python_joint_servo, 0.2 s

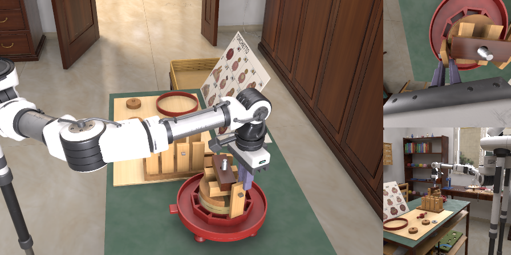R joints 47 97 -88 66 95 -94 -5, 864 -149 180, 1 0 -100, -41 91 -1, 11. Torso joints 641. Base. Camera 679 -900 858, 5 83 -56, 100 -5 2
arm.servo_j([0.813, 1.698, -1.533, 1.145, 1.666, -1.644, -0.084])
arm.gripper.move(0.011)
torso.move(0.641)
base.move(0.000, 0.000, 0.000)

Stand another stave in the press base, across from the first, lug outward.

arm.servo_j([0.818, 1.688, -1.552, 1.155, 1.666, -1.622, -0.080])
arm.gripper.move(0.000)
torso.move(0.642)
